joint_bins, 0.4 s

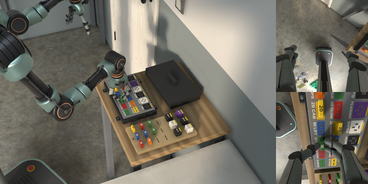R joints 13 13 90 11 -99 25, 506 -329 37, 8 -4 -100, 90 -42 8, 9, tips 0 -13 144, 12 13 146, -12 13 147. L joints 48 -20 62 -14 -111 100, 618 69 195, 0 0 -100, 0 -100 0, 126, tips 0 75 145, 12 -74 147, -12 -74 147. Torso joints 855. Base. Camera -318 -1155 1243, 53 46 -71, 66 -75 1

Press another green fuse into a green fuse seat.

126 160 134 161 125 130 28 128 127 129 128 129 129 128 130 128 128 128 128 128 128 128 255 128 128 128 128 128 128 128 128 128 128 128 128 128
